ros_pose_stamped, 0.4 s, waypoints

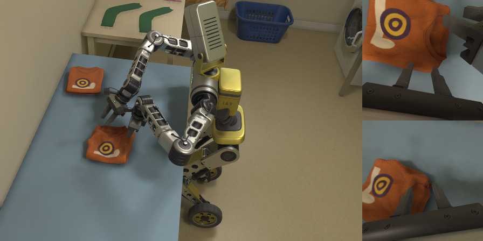R 492 200 70, 52 35 -78, 56 -83 0, 43. L 368 257 75, 29 -8 -95, -5 -100 7, 41. Base. Camera 179 1479 1368, -2 -72 -70, -99 -7 10
right_pose: {position: {x: 0.4925, y: 0.2004, z: 0.0701}, orientation: {x: -0.903, y: -0.274, z: -0.315, w: 0.098}}
right_gripper: {position: 0.0429}
left_pose: {position: {x: 0.3675, y: 0.2570, z: 0.0750}, orientation: {x: 0.988, y: -0.017, z: 0.150, w: 0.040}}
left_gripper: {position: 0.0414}
base: {forward: 0.0000, left: 0.0000, turn_left: 0.000}

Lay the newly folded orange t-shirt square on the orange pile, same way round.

right_pose: {position: {x: 0.4928, y: 0.2127, z: 0.0620}, orientation: {x: -0.913, y: -0.240, z: -0.314, w: 0.099}}
left_pose: {position: {x: 0.3609, y: 0.2497, z: 0.0638}, orientation: {x: 0.979, y: -0.099, z: 0.179, w: 0.027}}
base: {forward: 0.0000, left: 0.0001, turn_left: 0.000}
